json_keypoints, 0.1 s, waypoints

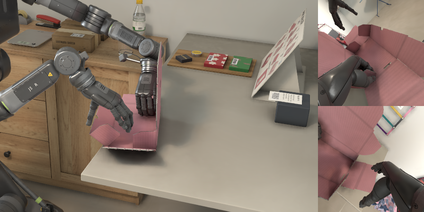R 533 -195 974, 2 1 -100, 98 17 2, 96, tips 15 -12 123, 21 106 124, 4 107 125, -13 107 122, -27 101 104. L 541 116 857, 8 -1 -100, -9 100 -2, 0, tips 16 -41 124, 21 -55 125, 4 -51 125, -13 -51 121, -28 -50 109. Base. Camera 997 -1363 1680, -23 86 -46, 96 28 4
{"right": {"points": [529.9, -196.5, 1093.9, 475.5, -205.4, 972.5, 589.7, -185.4, 975.3], "thumb": [15.2, -11.8, 123.1], "index": [21.3, 105.6, 123.9], "middle": [4.1, 106.7, 125.2], "ring": [-12.6, 107.2, 121.6], "little": [-27.5, 101.1, 104.0]}, "left": {"points": [530.8, 117.6, 977.0, 539.7, 126.2, 857.2, 541.4, 106.3, 857.6], "thumb": [15.7, -40.8, 124.3], "index": [21.0, -54.7, 124.7], "middle": [4.3, -51.4, 125.1], "ring": [-12.6, -51.4, 120.5], "little": [-28.0, -50.3, 109.3]}, "base": [0.0, 0.0, 0.000]}

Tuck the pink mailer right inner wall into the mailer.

{"right": {"points": [601.0, -186.6, 1083.3, 545.7, -192.2, 962.2, 661.0, -180.2, 964.4], "thumb": [15.3, -11.9, 123.0], "index": [21.4, 106.5, 123.9], "middle": [4.0, 106.8, 125.2], "ring": [-12.6, 107.4, 121.5], "little": [-28.4, 104.1, 101.8]}, "left": {"points": [527.5, 119.0, 957.1, 534.7, 129.0, 837.3, 536.3, 109.1, 837.4], "thumb": [17.2, -57.3, 118.1], "index": [20.8, -46.5, 122.7], "middle": [4.1, -47.4, 123.7], "ring": [-12.5, -51.2, 120.4], "little": [-28.0, -50.1, 109.2]}, "base": [0.1, 0.1, 0.001]}
